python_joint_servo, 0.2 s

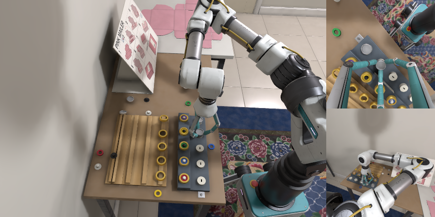R joints 127 53 -106 128 -78 84 154, 413 -147 36, 0 0 -100, -14 99 0, 27, tips 0 -19 199, 17 10 199, -18 10 199. Torso joints 163. Camera 651 394 907, -10 -61 -79, -99 14 2
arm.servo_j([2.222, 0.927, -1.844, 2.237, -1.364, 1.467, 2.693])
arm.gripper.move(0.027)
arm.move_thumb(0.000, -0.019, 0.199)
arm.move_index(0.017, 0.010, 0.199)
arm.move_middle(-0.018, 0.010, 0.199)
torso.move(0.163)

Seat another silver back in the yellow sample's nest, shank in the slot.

arm.servo_j([2.223, 0.926, -1.845, 2.241, -1.371, 1.466, 2.697])
arm.gripper.move(0.012)
arm.move_thumb(0.000, -0.017, 0.198)
arm.move_index(0.014, 0.009, 0.198)
arm.move_middle(-0.015, 0.009, 0.198)
